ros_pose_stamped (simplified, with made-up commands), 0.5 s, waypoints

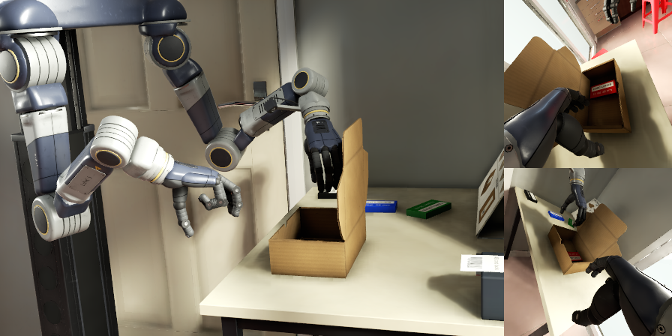R 421 -141 147, 14 22 -96, 55 79 26, 76, tips 15 1 124, 24 93 125, 6 92 125, -10 40 67, -22 39 60. L 470 214 135, 1 -1 -100, -61 79 -1, 78, tips 15 0 125, 21 -93 126, 4 -93 125, -13 -93 122, -28 -94 107. Base. Camera 1125 -1115 498, -52 83 -21, 85 51 -7
right_pose: {position: {x: 0.4212, y: -0.1413, z: 0.1470}, orientation: {x: 0.298, y: 0.945, z: 0.128, w: 0.035}}
right_gripper: {position: 0.0764}
right_thumb: {thumb_x: 0.0150, thumb_y: 0.0010, thumb_z: 0.1242}
right_index: {index_x: 0.0236, index_y: 0.0925, index_z: 0.1252}
right_middle: {middle_x: 0.0059, middle_y: 0.0923, middle_z: 0.1250}
right_ring: {ring_x: -0.0097, ring_y: 0.0400, ring_z: 0.0666}
right_little: {little_x: -0.0216, little_y: 0.0388, little_z: 0.0600}
left_pose: {position: {x: 0.4703, y: 0.2145, z: 0.1354}, orientation: {x: -0.323, y: 0.946, z: -0.004, w: 0.003}}
left_gripper: {position: 0.0776}
left_thumb: {thumb_x: 0.0147, thumb_y: -0.0003, thumb_z: 0.1246}
left_index: {index_x: 0.0206, index_y: -0.0930, index_z: 0.1256}
left_middle: {middle_x: 0.0043, middle_y: -0.0929, middle_z: 0.1250}
left_ring: {ring_x: -0.0126, ring_y: -0.0933, ring_z: 0.1216}
left_little: {little_x: -0.0280, little_y: -0.0942, little_z: 0.1073}
base: {forward: 0.0000, left: 0.0000, turn_left: 0.000}

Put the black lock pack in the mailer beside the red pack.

right_pose: {position: {x: 0.4212, y: -0.1413, z: 0.1470}, orientation: {x: 0.298, y: 0.945, z: 0.127, w: 0.035}}
right_gripper: {position: 0.0765}
right_thumb: {thumb_x: 0.0146, thumb_y: 0.0008, thumb_z: 0.1242}
right_index: {index_x: 0.0236, index_y: 0.0927, index_z: 0.1252}
right_middle: {middle_x: 0.0059, middle_y: 0.0921, middle_z: 0.1254}
right_ring: {ring_x: -0.0098, ring_y: 0.0400, ring_z: 0.0665}
right_little: {little_x: -0.0215, little_y: 0.0389, little_z: 0.0600}
left_pose: {position: {x: 0.4025, y: 0.3947, z: 0.1325}, orientation: {x: -0.578, y: 0.816, z: 0.001, w: 0.001}}
left_gripper: {position: 0.0772}
left_thumb: {thumb_x: 0.0148, thumb_y: 0.0001, thumb_z: 0.1245}
left_index: {index_x: 0.0205, index_y: -0.0932, index_z: 0.1256}
left_middle: {middle_x: 0.0044, middle_y: -0.0930, middle_z: 0.1250}
left_ring: {ring_x: -0.0126, ring_y: -0.0935, ring_z: 0.1216}
left_little: {little_x: -0.0280, little_y: -0.0943, little_z: 0.1072}
base: {forward: 0.0000, left: -0.0001, turn_left: 0.000}
